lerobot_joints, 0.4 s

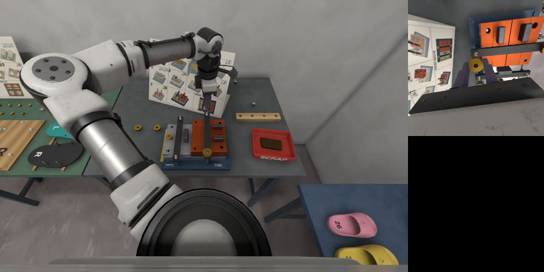R joints -51 109 93 104 -107 -82 -148, 732 -12 162, 0 1 -100, -99 -12 0, 31. Torso joints 648. Base. Head 0 54. Camera 243 0 609, 58 0 -81, 0 -100 0
{"j1.pos": -51.4, "j2.pos": 109.0, "j3.pos": 93.5, "j4.pos": 104.4, "j5.pos": -107.3, "j6.pos": -82.3, "j7.pos": -148.4, "grip.pos": 28, "t1.pos": 648.1, "forward.pos": 0.0, "left.pos": 0.0, "turn_left.pos": 0.0, "pan.pos": 0.1, "tilt.pos": 54.4}

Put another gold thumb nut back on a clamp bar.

{"j1.pos": -51.1, "j2.pos": 107.5, "j3.pos": 95.1, "j4.pos": 105.0, "j5.pos": -105.4, "j6.pos": -81.1, "j7.pos": -149.0, "grip.pos": 0, "t1.pos": 648.1, "forward.pos": 0.0, "left.pos": 0.0, "turn_left.pos": 0.0, "pan.pos": -0.1, "tilt.pos": 54.3}
